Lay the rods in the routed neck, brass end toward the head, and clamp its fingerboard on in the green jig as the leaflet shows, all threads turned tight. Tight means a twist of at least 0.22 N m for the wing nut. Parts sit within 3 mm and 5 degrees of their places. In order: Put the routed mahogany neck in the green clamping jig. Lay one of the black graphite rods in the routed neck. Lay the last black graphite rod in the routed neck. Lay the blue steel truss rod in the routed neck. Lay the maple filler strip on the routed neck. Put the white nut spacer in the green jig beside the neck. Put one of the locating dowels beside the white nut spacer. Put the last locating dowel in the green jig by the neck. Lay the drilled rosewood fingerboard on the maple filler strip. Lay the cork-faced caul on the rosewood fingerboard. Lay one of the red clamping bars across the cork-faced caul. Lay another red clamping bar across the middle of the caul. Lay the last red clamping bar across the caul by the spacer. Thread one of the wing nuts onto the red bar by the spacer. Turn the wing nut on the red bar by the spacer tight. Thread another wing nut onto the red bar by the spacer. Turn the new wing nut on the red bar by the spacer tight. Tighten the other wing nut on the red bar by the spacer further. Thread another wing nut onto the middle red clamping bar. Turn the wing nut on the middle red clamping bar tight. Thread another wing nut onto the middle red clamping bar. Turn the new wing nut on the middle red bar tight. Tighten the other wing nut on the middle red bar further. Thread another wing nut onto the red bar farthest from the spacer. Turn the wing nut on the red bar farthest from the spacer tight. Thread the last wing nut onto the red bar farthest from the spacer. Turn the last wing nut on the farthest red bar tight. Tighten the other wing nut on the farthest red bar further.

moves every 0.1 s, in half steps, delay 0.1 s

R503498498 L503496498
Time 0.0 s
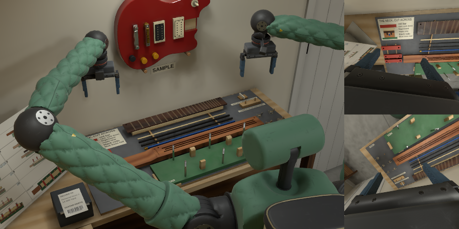C535 R583709610500600500401500484110e701674570 L432720594500600500599500516110e410669468

B496497506
B487489519
B475479537
B465470552
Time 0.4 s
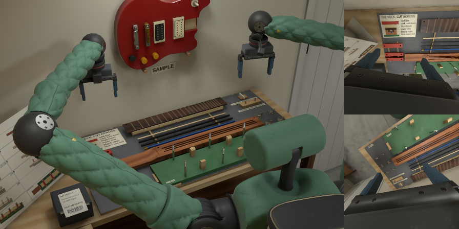C535 R579709606500600499402500479110e700674571 L429721583500600499598500521110e414668455

B458464563
B458464564
B460465561
B469473547
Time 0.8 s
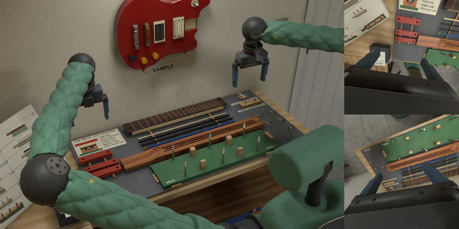C535 R570708588500600500408500462110e694674577 L427719538500600501592500538110e433668412

B480483531
hold
hold
hold
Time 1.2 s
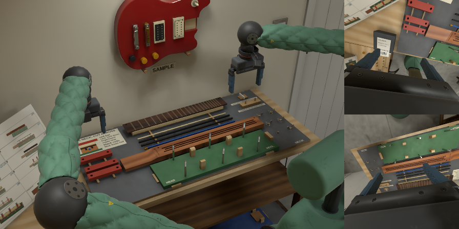C535 R567709585500600500410500457110e691674579 L426720527500600500590500543110e440669401

hold
hold
hold
hold
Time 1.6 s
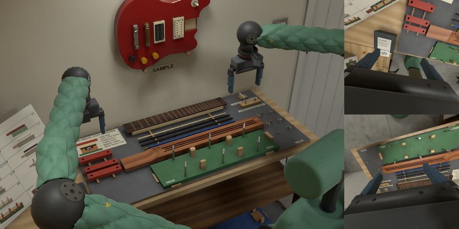C535 R567708583500600500410500457110e692674578 L426719526500600500590500543110e440668400

hold
hold
hold
hold
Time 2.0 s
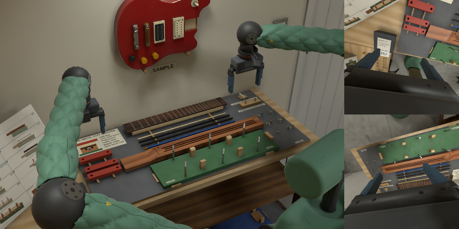C535 R567709584500600500410500457110e692674578 L426720527500600500590500543110e440669400

hold
hold
hold
hold
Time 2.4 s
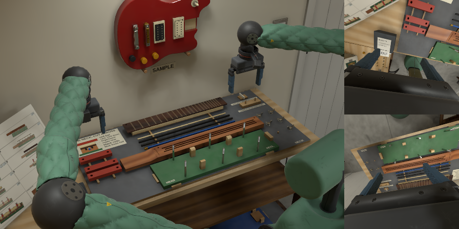C535 R567709584500600500410500457110e692674578 L426720527500600500590500543110e440669400

hold
hold
L505494496
L508494497
L506494498
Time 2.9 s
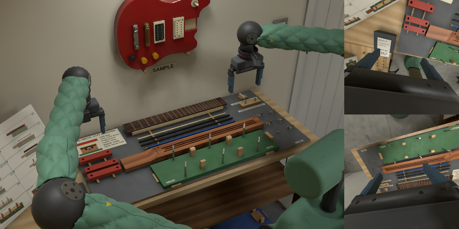C535 R567709584500600500410500457110e692674578 L426720527500600500590500543110e440668400

hold
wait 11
L503496498
L502496496
L501496494500498500500
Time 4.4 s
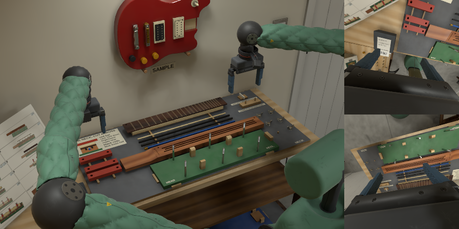C535 R567709584500600500410500457110e692674578 L426719526500600500590500543110e440668400

L500496493500496500500
L497494490501496502500
L495494486501494502500
L494494485501492502500
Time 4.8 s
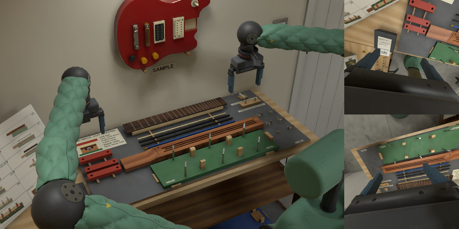C535 R567709584500600500410500457110e692674578 L425719525500600500589500545110e440669398

L492494483501492502500
L492494479503492500500
L489496476503490500500
L488496474501486502500
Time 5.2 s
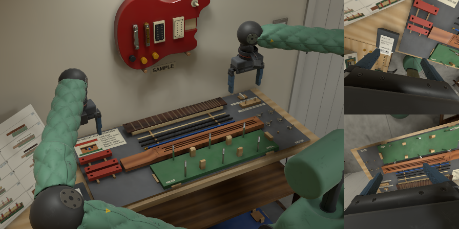C535 R567709584500600500410500457110e692674578 L423719521500600502586500550110e439671394

L487496472501486502500
L488496471504486502500
L486496468504484502500
L485496466503484500500
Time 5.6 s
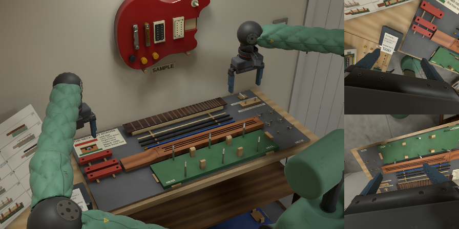C535 R567709584500600500410500457110e692674578 L420719516498600504581499559110e439674387

L484498465503482500500
L484500465503482500500
L482502463503480500500
L484502462504480502500
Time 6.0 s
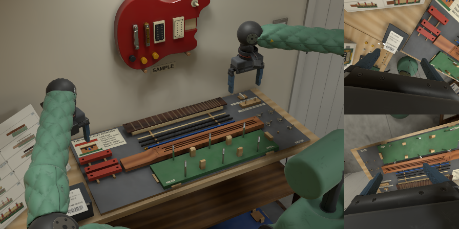C535 R567709584500600500410500457110e692674579 L416719509498600506572498569110e439678380

L486504461504480502500
L486506461504478499500
L484508462504476499500
L485510464504476499500
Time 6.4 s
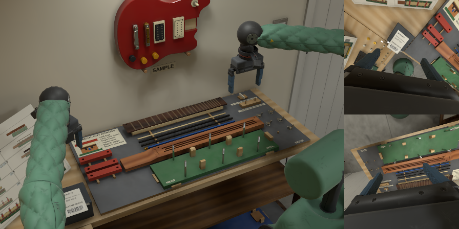C535 R567709584500600500410500457110e692674579 L412721501497600508561495579110e438684372

L488512464504478499500
L489514466506478498500
L489516466506476498500
L492516469506476498500
